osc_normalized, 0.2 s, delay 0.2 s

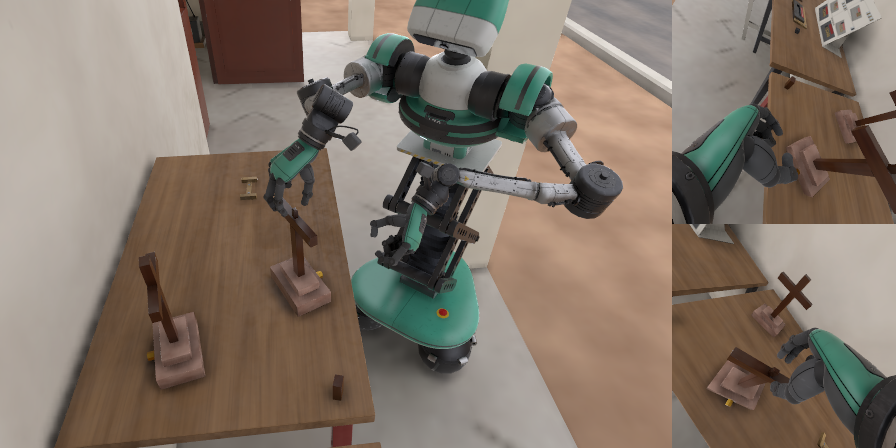R 669 -71 266, 0 -1 -100, 92 -39 0, 38, tips 14 20 125, 24 73 126, 6 73 126, -10 40 66, -22 39 60. L 589 81 167, 49 -74 -46, -61 -66 43, 18, tips 17 -23 107, 17 -70 108, 6 -44 74, -10 -40 66, -21 -39 60. Base. Camera 1231 430 855, -62 -43 -65, -57 82 0

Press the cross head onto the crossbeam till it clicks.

[-0.005, 0.001, 0.095, 0.000, 0.000, 0.000, 0.20, 0.000, 0.000, 0.000, 0.000, 0.000, 0.000, 0.000, 0.000, 0.000, 0.000, 0.000, 0.000, 0.000, 0.000, 0.000, 0.000, 0.000, 0.000, 0.000, 0.000, 0.000, 0.62, 0.000, 0.000, 0.000, 0.000, 0.000, 0.000, 0.000, 0.000, 0.000, 0.000, 0.000, 0.000, 0.000, 0.000, 0.000, 0.000, 0.000, 0.000]
